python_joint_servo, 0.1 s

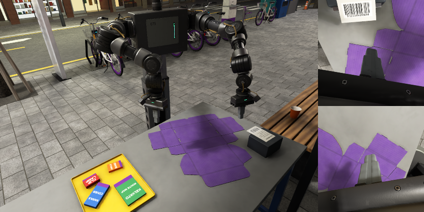R joints 95 23 -119 85 -64 2 26, 584 -231 190, 7 -4 -100, -80 -60 -3, 0. L joints 87 12 -126 53 -54 15 -47, 665 222 132, 8 -1 -100, -10 -99 0, 0. Torso joints 853. Base. Camera 1381 -476 747, -82 27 -50, 35 94 -7
right.servo_j([1.656, 0.402, -2.074, 1.488, -1.111, 0.039, 0.445])
right.gripper.move(0.000)
left.servo_j([1.516, 0.201, -2.193, 0.926, -0.948, 0.259, -0.823])
left.gripper.move(0.000)
torso.move(0.853)
base.move(0.000, 0.000, 0.000)

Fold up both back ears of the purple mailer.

right.servo_j([1.646, 0.323, -2.122, 1.375, -1.050, 0.084, 0.132])
left.servo_j([1.515, 0.200, -2.193, 0.923, -0.948, 0.261, -0.824])
